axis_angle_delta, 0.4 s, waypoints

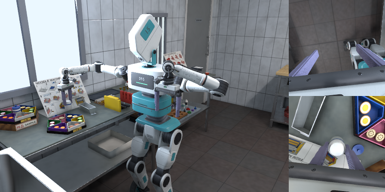R 357 -608 955, 0 0 -100, 97 24 0, 54. L 300 319 1106, 0 0 -100, 0 -100 0, 128. Base. Camera 1336 1031 1626, -72 -61 -32, -65 76 0

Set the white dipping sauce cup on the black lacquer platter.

right position: 1.8 2.2 1.9; gripper: 5.1
left position: 0.0 0.0 0.0
